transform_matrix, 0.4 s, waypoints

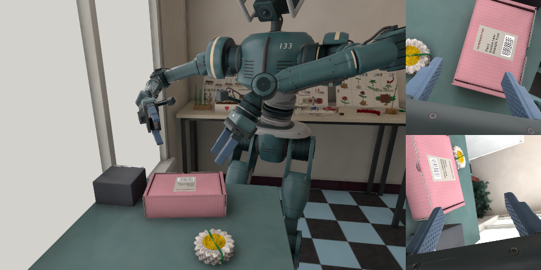R 464 -245 187, 61 73 -31, 29 16 94, 80. L 515 -7 169, 37 -44 -82, -83 -55 -9, 80. Base. Camera 1087 266 431, -83 -46 -31, -48 88 -2
right matrix: -0.737 0.292 0.610 0.464 0.666 0.159 0.729 -0.245 0.116 0.943 -0.312 0.187; gripper: 0.080
left matrix: 0.408 -0.833 0.374 0.515 -0.715 -0.546 -0.437 -0.007 0.568 -0.089 -0.818 0.169; gripper: 0.080
base: 0.000 0.000 0.000

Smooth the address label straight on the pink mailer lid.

done
